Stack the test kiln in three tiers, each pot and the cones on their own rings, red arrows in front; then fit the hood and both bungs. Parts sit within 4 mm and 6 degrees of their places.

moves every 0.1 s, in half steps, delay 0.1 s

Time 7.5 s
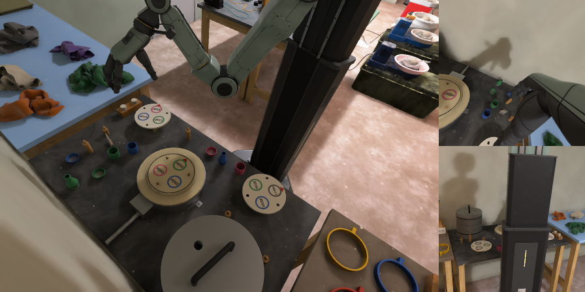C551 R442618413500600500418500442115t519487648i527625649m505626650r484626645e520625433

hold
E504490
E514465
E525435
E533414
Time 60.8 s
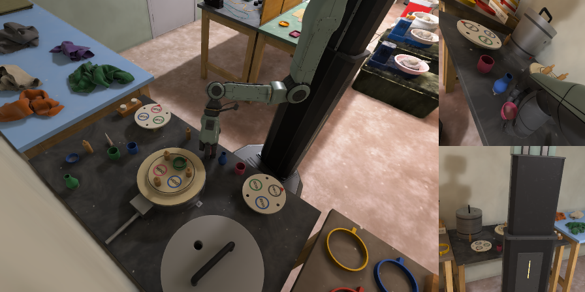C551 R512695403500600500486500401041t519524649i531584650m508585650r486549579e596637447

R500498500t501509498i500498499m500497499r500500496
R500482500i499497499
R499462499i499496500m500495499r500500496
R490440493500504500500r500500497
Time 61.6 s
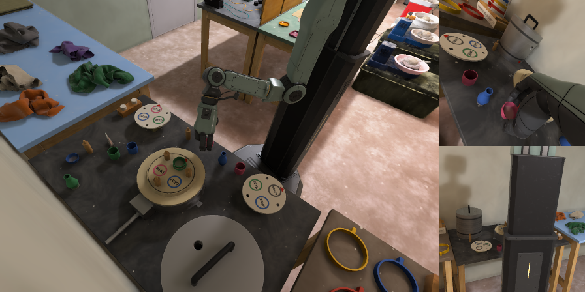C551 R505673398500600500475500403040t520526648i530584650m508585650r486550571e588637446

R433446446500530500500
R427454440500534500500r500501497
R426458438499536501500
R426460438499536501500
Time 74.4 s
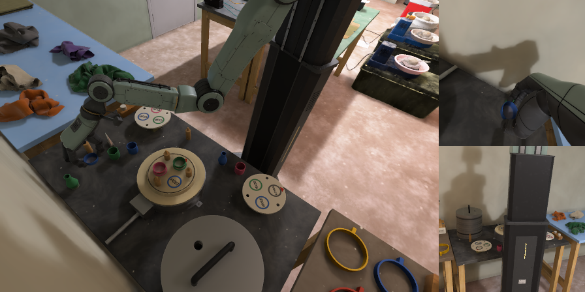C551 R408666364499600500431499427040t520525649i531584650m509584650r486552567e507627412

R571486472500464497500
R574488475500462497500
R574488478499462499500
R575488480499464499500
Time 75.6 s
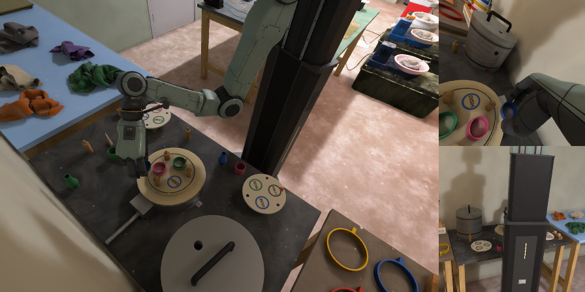C551 R459656354499600500507500400040t520525649i531584650m509584650r486552567e524634413

R576492495500466497500
R571504498501468499500
R562518498501470499500
R547538499500478497500
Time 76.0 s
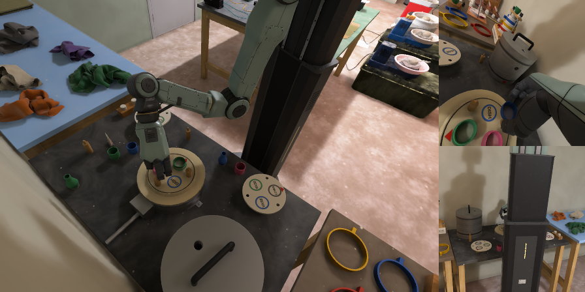C551 R474657353499600500531501405040t520525649i531584650m509584650r486552567e530635414

R530548499500486497500
R514544500
R504530501
R500516500
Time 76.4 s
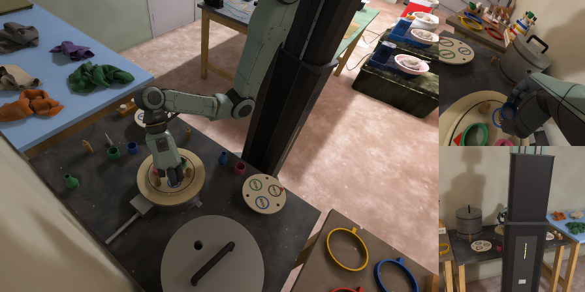C551 R479666353500600500537500407040t520525649i531584650m509584650r486552567e535636416

hold
hold
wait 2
R500510500
R499522499
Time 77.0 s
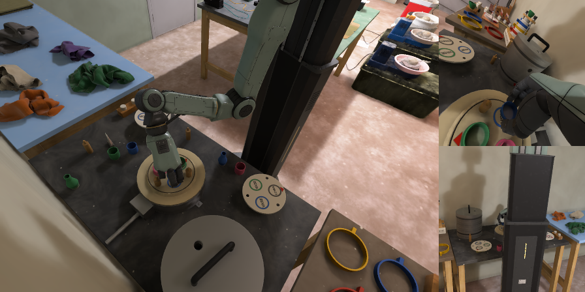C551 R478667353500600500537500407040t520525649i531584650m509584650r486552567e535636416

R499528499
R500526500499500501500
R500518500
R500510500t500506499i500497500m499497499
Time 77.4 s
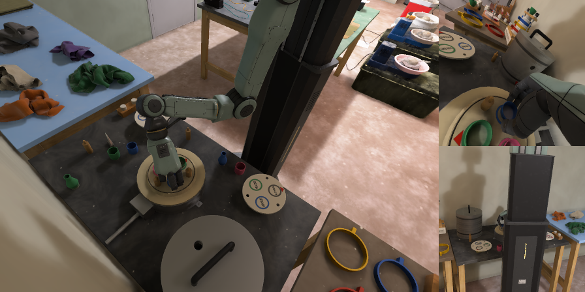C551 R478672353500600500537500407040t520525649i531584650m509584650r486552567e536636417

R500506500t500502500i500499500m500499500
Rt500499500i500501500m500501500
hold
R500500500t500499500i500501500m500501500
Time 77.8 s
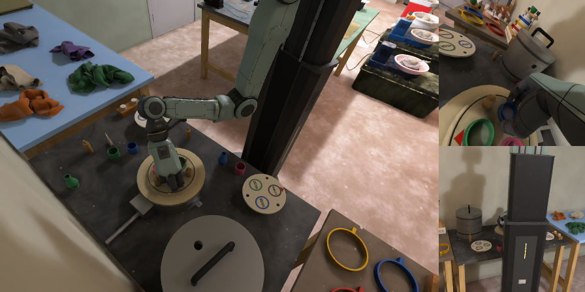C551 R478674353500600500537500407043t520524649i531585650m508585650r486552567e537636417

Ri500501500m500501500
Rt500497500i500503500m500503500
Rt500494500i500507500m500508500r500498503
Rt500493500i500508500m500509500r500497507
Rt500496500i500506500r500497508
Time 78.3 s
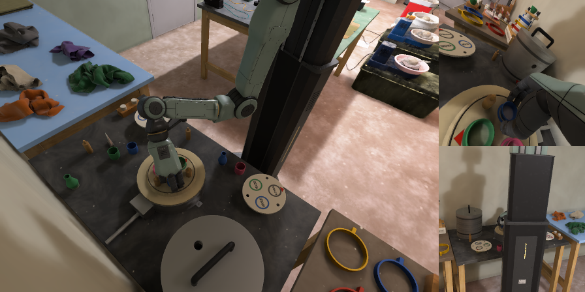C551 R478674353500600500537500407053t519519649i531591650m508591650r486551569e537636417

Rr500499507
R500498500r500500505
R497482500r500500503
R494464503501502499500
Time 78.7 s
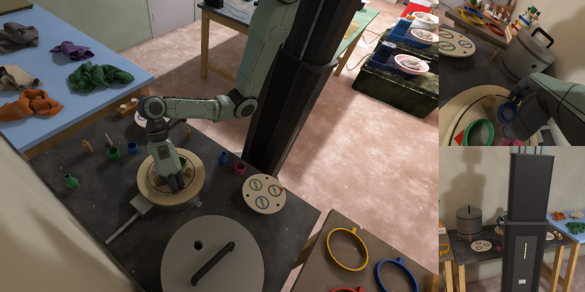C551 R478673353500600500537500407059t519517649i531595650m508596650r486549578e536636417

R484446507503508494500r500500501
R472438511503516492500
R456446518504524487500
R447462524507530485500
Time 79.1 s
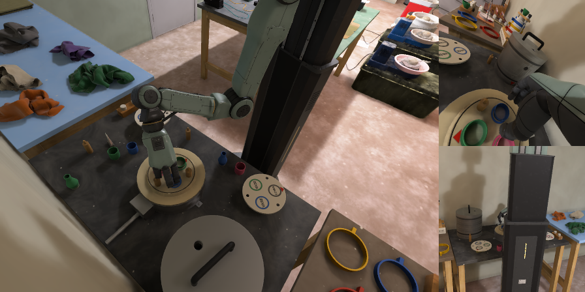C551 R474661355504600501529500404060t519517649i531595650m508596650r486549579e529635415

R445476524507532485500
R445486524507534485500
R445492526506534486500
R446496528506532486500
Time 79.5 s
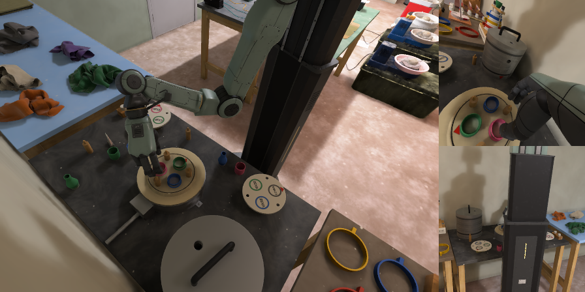C551 R462656360518598503503503400060t519517649i531595650m508596650r486549580e519633414

R445498526504532484500
R446498528504532484500
R449500528506532486500
R449500528506532486500
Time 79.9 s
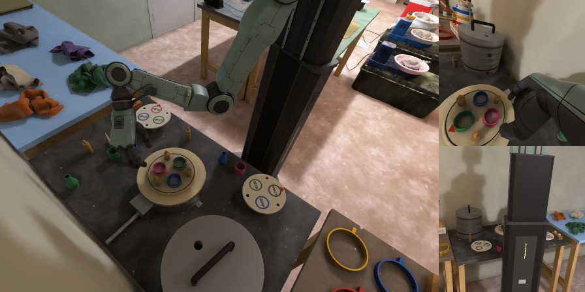C551 R450655367531595501479507403060t519517649i531595650m508596650r486549580e511630415

R450500529504532484500
R452498531503532486500
R453500532503532486500
R454500531503534486500
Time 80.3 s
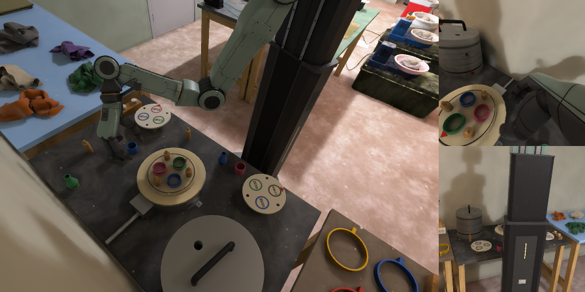C551 R439655373542591494457514411060t519517649i531595650m508596650r486549580e504627418

R456500532503534486500
R457498534503532486500
R459500535503532486500
R460500534502532484500
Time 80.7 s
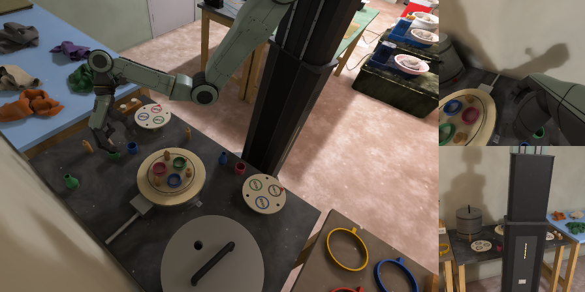C551 R430655380550585484438522425060t519517649i531595650m508596650r486549580e499624421

R463500536502532484500
R464498538503532486500
R467500538502534484500
R467500538502534484500
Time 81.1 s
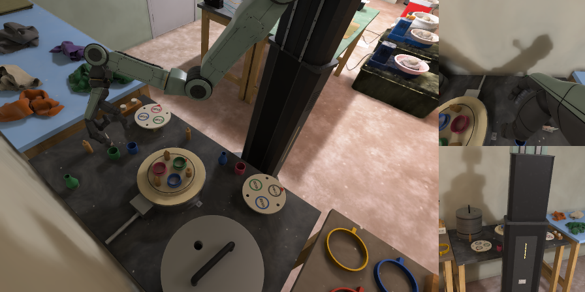C551 R422655388555579471424532443060t519517649i531595650m508596650r486549580e495622425

R470500538500532486500
R473500541500532486500
R474500542500532486500
R476500541500532486500
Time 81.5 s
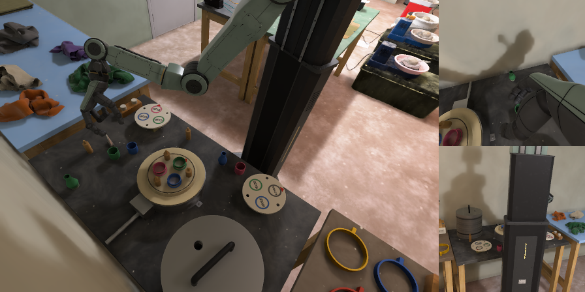C551 R415654396555572457417542464060t519517649i531595650m508596650r486549580e492620429

R478500544499534484500
R481500544499534484500
R483500545499532484500
R484500547499532484500
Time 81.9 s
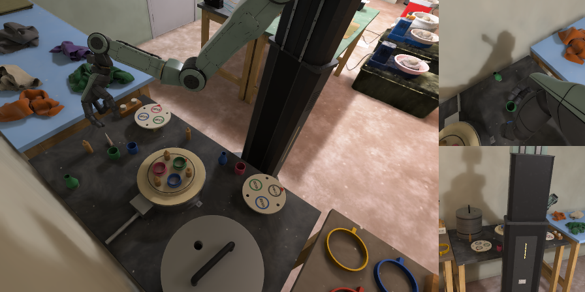C551 R410654405550564442416552485060t519517649i531595650m508596650r486549580e491619434

R484500547500534486500
R487500547499534487500
R492500547497532486500
R494500548496532484500
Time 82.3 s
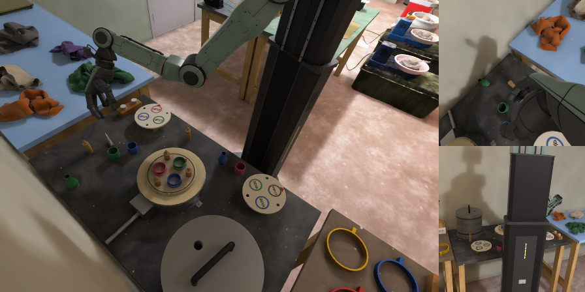C551 R406654415540558429421561506060t519517649i531595650m508596650r486549580e492619438

R494500548496532484500
R495500549497532486500
R497500551497532486500
R500500551497534486500
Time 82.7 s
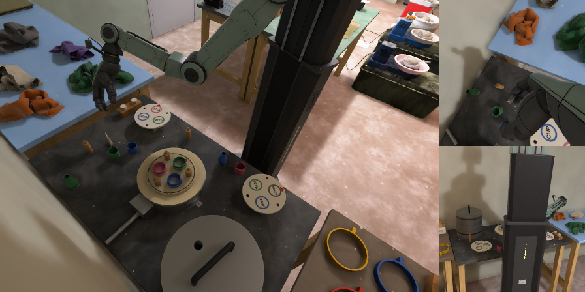C551 R405654426527552419433571522060t519517649i531595650m508596650r486549580e493619442

R502500551496534484500
R502500551494532486500
R504500552494532486500
R507500552494532486500
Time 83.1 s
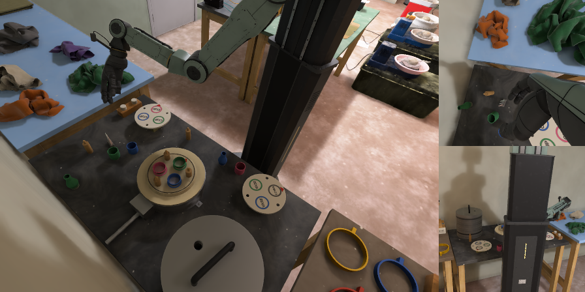C551 R404653437511546412449579535060t519517649i531595650m508596650r486549580e496619447

R508500551496532487500
R509500552496534487500
R511500554494534486500
R511500554494532486500
